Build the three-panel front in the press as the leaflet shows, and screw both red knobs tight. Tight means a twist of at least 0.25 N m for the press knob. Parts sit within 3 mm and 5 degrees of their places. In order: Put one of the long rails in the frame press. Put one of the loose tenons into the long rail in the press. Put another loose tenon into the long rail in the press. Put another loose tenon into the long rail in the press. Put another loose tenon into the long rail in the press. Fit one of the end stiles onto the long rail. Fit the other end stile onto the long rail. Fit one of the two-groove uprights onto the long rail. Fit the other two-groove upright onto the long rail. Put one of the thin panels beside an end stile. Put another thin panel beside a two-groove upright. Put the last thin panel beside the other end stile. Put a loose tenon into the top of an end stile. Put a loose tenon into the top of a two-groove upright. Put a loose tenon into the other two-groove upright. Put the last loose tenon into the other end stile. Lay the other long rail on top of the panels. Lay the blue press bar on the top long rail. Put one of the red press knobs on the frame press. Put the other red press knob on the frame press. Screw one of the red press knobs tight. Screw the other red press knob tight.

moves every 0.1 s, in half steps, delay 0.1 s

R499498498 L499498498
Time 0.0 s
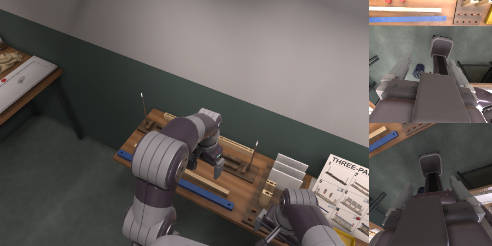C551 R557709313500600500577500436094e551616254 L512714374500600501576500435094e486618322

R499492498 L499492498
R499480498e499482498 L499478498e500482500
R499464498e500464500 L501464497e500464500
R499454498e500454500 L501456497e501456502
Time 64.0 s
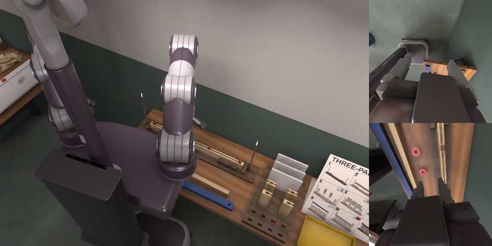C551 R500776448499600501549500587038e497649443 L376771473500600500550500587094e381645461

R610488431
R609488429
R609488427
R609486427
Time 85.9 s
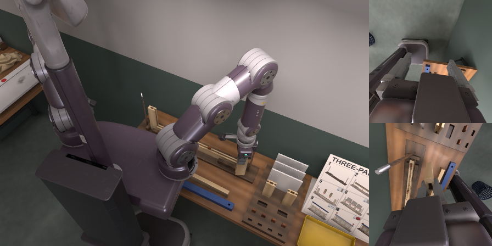C551 R552767412501600499489499401018e547639409 L376771473500600500550500587094e381645461

R506510570501548501500
R518516568501536501500
R524518554500520500500
R522516539
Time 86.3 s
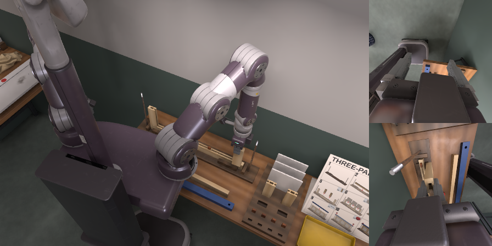C551 R552770426500600500454500411018e544643419 L376771473500600500550500587094e381645461

R512510519
R504502504501500499500
hold
hold
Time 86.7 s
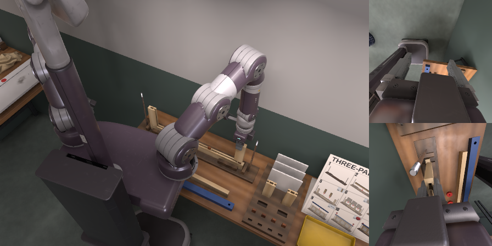C551 R555773432500600500451500413018e544646422 L376771473500600500550500587094e381645461

hold
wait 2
R501500499
hold
R500498497
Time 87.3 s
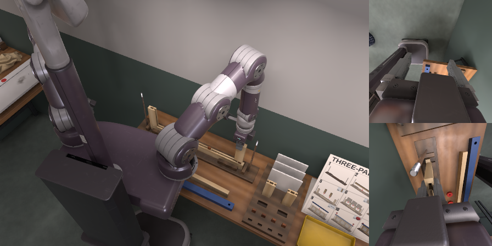C551 R555773432500600500451500413018e544646422 L376771473500600500550500587094e381645461

hold
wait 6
R501500499
R504500499
R508502500
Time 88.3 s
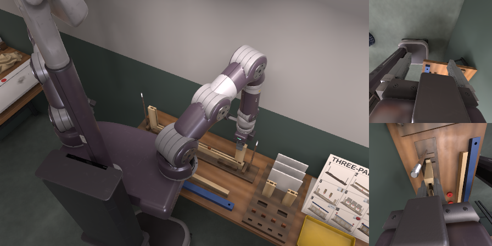C551 R556773432500600500451500413018e544646422 L376771473500600500550500587094e381645461

R508504500
R504508499
R500510497
R499510499
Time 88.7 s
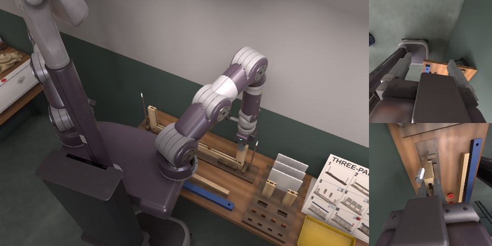C551 R557775432500600500451500413018e545648422 L376771473500600500550500587094e381645461

R499510499
R499510499
R500510497
R500510497
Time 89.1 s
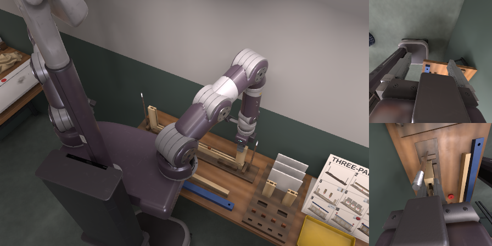C551 R557777432500600500451500413018e546650422 L376771473500600500550500587094e381645461

R499510499
R499508499
hold
hold
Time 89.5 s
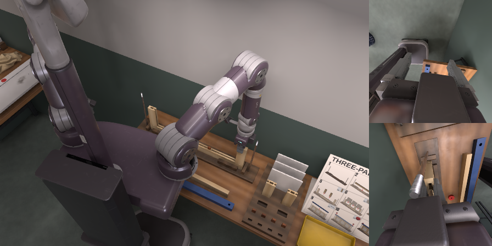C551 R557779432500600500451500413018e547652423 L376771473500600500550500587094e381645461

R499502499500500500514
hold
hold
hold
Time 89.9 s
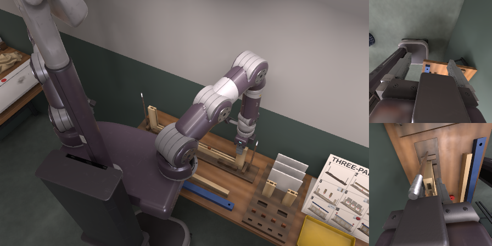C551 R557779432500600500451500413032e547652423 L376771473500600500550500587094e381645461

R500492497
R500472497
R497456494
R491452484
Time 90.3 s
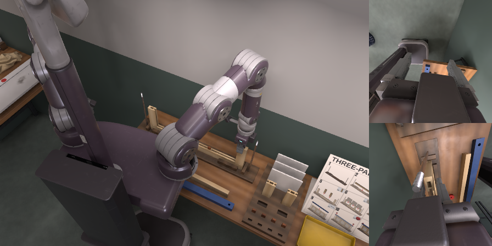C551 R557776432500600500451500413032e546650422 L376771473500600500550500587094e381645461

R483458469
R477474453
R478488439500500500506
R504498432
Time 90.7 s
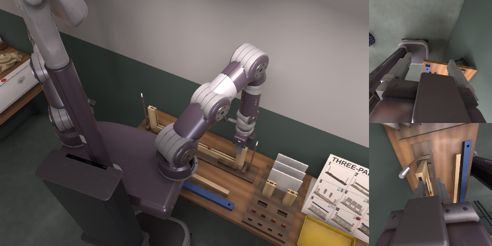C551 R553769425501600500451501413033e544642418 L376771473500600500550500587094e381645461

R537504427
R563510430499500501500
R580514436
R593514438
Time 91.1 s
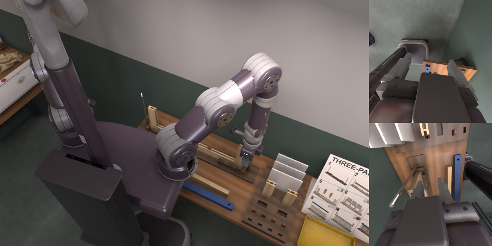C551 R561770410500600500451500413038e551642407 L376771473500600500550500587094e381645461

R598518436
R590526441
R569540454
R546546470
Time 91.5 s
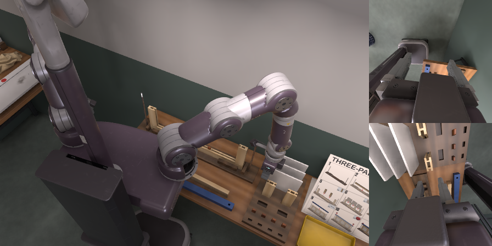C551 R580776399499600500451500413038e561649394 L376771473500600500550500587094e381645461

R525544483
R513532491
hold
R501502499
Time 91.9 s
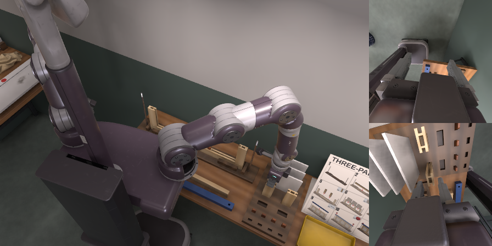C551 R585784395500600500451500413038e565659391 L376771473500600500550500587094e381645461

hold
R499498499
hold
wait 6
R499514499
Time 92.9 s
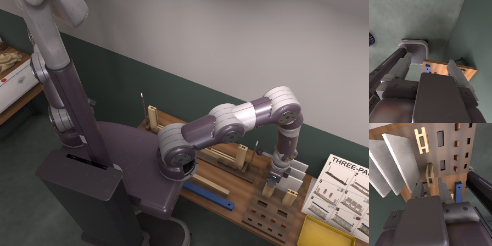C551 R585784395500600500451500413038e565659391 L376771473500600500550500587094e381645461

R499532499
R497540497
R500534497
R499520499
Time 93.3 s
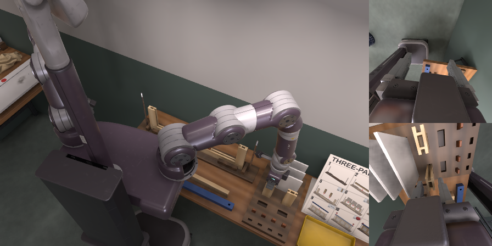C551 R585790395500600500451500413038e567664391 L376771473500600500550500587094e381645461

R499506499500502500462
hold
hold
hold
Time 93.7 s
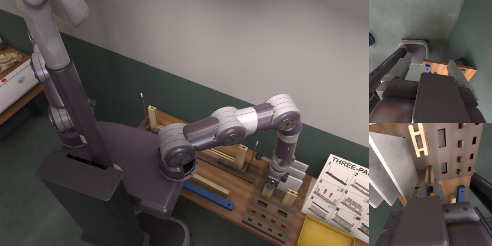C551 R586793395500600500450500413019e567667391 L376771473500600500550500587094e381645461

R499494499
R499476499
R497454500
R494432500
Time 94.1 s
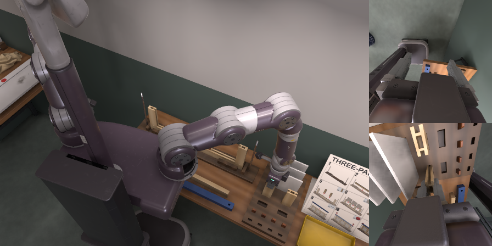C551 R586790395500600500450500413019e567665391 L377771473500600500550500587094e381645461

R490418501
R472416511500500500500
R449428524
R421448541
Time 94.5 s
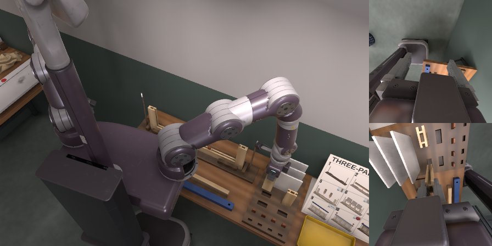C551 R582773397501600500450501413019e562651391 L376771473500600500550500587094e381645461

R401468554
R396482558
R405490556
R405496559
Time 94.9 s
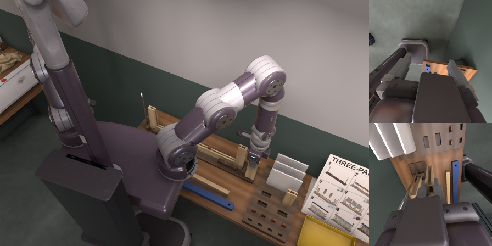C551 R563767408501600500450500413019e553640401 L376771473500600500550500587094e381645461

R397498565
R391500571
R390498575
R388498576
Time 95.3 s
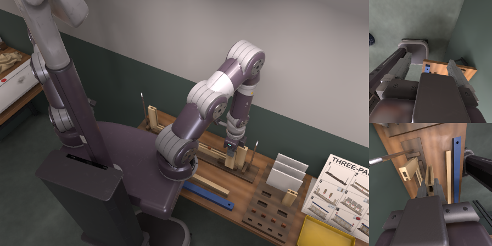C551 R542767422501600499450500413019e541639418 L376771473500600500550500587094e381645461

R390498575
R388498573
R390498572
R391498573
